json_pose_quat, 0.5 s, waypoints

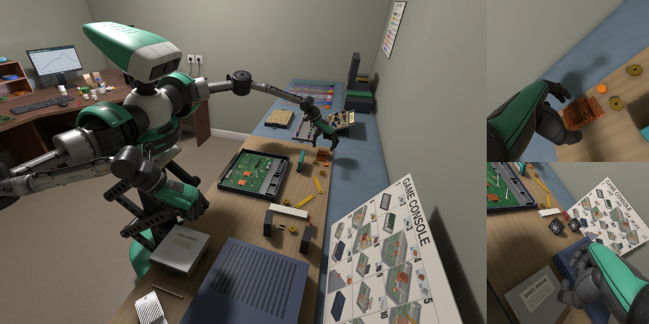R 400 -325 164, 0 0 -100, 91 42 0, 14, tips 18 27 106, 17 68 107, 6 43 74, -10 40 66, -21 39 60. L 714 368 64, 1 0 -100, -100 5 -1, 66, tips 15 -7 125, 24 -87 126, 6 -87 125, -10 -40 66, -22 -39 60. Base. Camera 698 -702 644, -29 78 -55, 94 34 -1
{"right": {"position": [0.400, -0.325, 0.164], "rotation": [0.001, -0.539, -0.842, 0.002], "gripper": 0.014, "thumb": [0.018, 0.027, 0.106], "index": [0.017, 0.068, 0.107], "middle": [0.006, 0.043, 0.074], "ring": [-0.010, 0.040, 0.066], "little": [-0.021, 0.039, 0.060]}, "left": {"position": [0.714, 0.368, 0.064], "rotation": [0.004, -0.689, 0.725, -0.002], "gripper": 0.066, "thumb": [0.015, -0.007, 0.125], "index": [0.024, -0.087, 0.126], "middle": [0.006, -0.087, 0.125], "ring": [-0.010, -0.040, 0.066], "little": [-0.022, -0.039, 0.060]}, "base": [0.000, 0.000, 0.000]}

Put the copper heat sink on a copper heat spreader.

{"right": {"index": [0.017, 0.067, 0.107], "middle": [0.006, 0.043, 0.075]}, "left": {"position": [0.718, 0.366, 0.037], "gripper": 0.065, "thumb": [0.015, -0.008, 0.125], "index": [0.023, -0.087, 0.126], "middle": [0.006, -0.086, 0.125], "ring": [-0.010, -0.040, 0.065]}}
